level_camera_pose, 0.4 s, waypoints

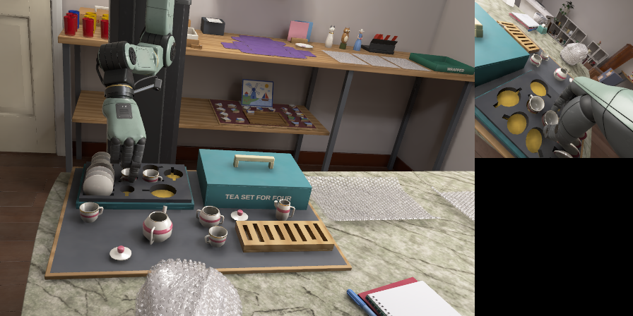R -181 503 917, -1 100 1, 37 1 -93, 19, tips 19 29 149, 20 81 151, 9 54 76, -13 52 67. Base. Camera 557, 6 43 90, 99 -14 0
R455626479499600501537501407019t500500500i500500500m500500500r500500500 B500500500

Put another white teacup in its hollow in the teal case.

R455626479499600501537501407033t500490500i499512499m500500507r500498507
